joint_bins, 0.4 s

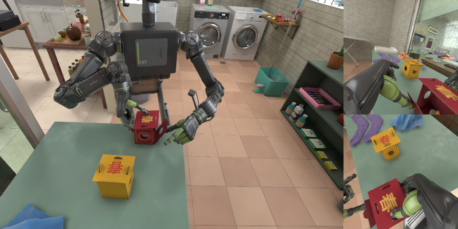R joints 47 40 -42 132 49 -107 140, 431 -122 101, 25 66 -71, 46 -72 -51, 52, tips 15 1 125, 15 92 125, 6 43 74, -10 40 66, -21 39 60. L joints 36 25 -38 94 79 -34 16, 538 -24 94, -2 -87 -50, -89 25 -39, 72, tips 15 13 123, 15 -106 123, 6 -44 74, -10 -40 66, -21 -39 60. Torso joints 334. Base. Camera 1010 -165 619, -73 24 -64, 26 96 6

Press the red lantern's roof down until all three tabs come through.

128 128 128 128 128 128 128 136 128 128 128 128 128 128 128 128 128 128 128 128 128 128 128 130 124 125 131 115 128 141 191 128 128 128 128 128 128 128 128 128 128 128 128 128 128 128 128 128 128 128
